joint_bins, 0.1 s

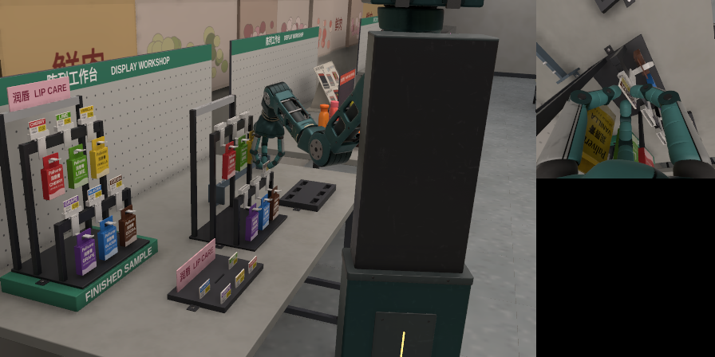R joints -35 34 84 -14 -77 -156, 547 298 193, 5 9 -100, -98 -17 -6, 17, tips 0 -17 152, 15 8 152, -15 8 152. Torso joints 803. Base. Camera -1119 249 700, 95 2 -32, 3 -100 3

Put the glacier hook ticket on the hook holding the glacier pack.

128 129 129 128 126 127 29 128 128 128 128 128 128 128 128 128 128 128 128 128
